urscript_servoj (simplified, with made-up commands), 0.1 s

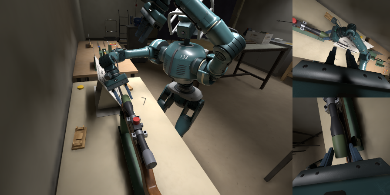R joints 87 19 -75 71 -69 76 -10, 532 31 215, -9 61 -79, 85 -37 -38, 49. L joints 128 23 -76 75 -65 93 55, 454 32 509, 31 -41 -86, -22 -91 35, 30. Torso joints 332. Base. Camera 878 526 629, -59 -59 -55, -74 67 7
right: servoj([1.5263, 0.3300, -1.3170, 1.2340, -1.2024, 1.3260, -0.1736])
right: rq_move(142)
left: servoj([2.2424, 0.4087, -1.3344, 1.3175, -1.1304, 1.6265, 0.9553])
left: rq_move(185)
set_torso([0.332])
set_base([0.000, 0.000, 0.0000])

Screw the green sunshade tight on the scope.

right: servoj([1.6350, 0.3921, -1.4492, 1.5356, -1.5409, 1.1681, -0.0179])
set_base([0.000, 0.000, -0.0004])
